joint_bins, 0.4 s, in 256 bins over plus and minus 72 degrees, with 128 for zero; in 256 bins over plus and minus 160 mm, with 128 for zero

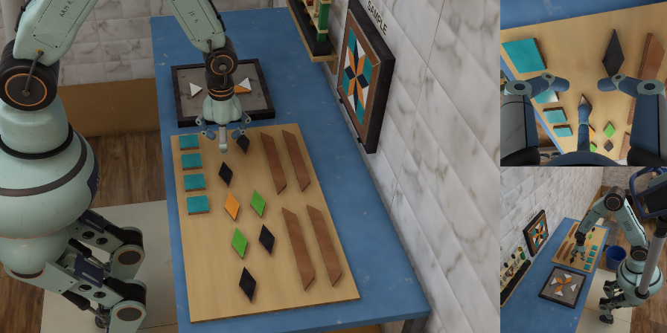R joints 0 22 125 -1 24 39, 375 0 49, 1 -1 -100, 79 -61 1, 46, tips 0 -31 132, 27 15 133, -27 16 133. Torso joints 254. Base. Camera 249 -1085 1003, 13 71 -69, 99 -17 1

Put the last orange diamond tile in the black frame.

147 131 122 135 135 76 83 128 128 128 128 128 128 128 128 128 128 128 128 128
